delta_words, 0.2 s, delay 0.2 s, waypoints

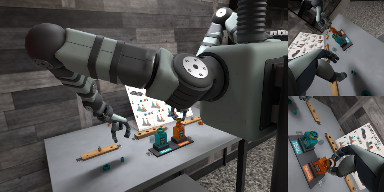R 146 324 831, -1 100 0, -78 -1 62, 26, tips 12 18 104, 20 57 105, 5 57 105, -8 35 50. L -115 336 687, 1 100 0, -70 1 -71, 42, tips 13 -12 104, 20 -66 106, 6 -66 105, -9 -34 55. Base. Camera 451, -2 24 97, 100 7 0

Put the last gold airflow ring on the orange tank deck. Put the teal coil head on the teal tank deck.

R right 0 close 14t501505499i500498500m500498499r500500500 L right 1t500500500i500500500m500501500r500500500 B500500500
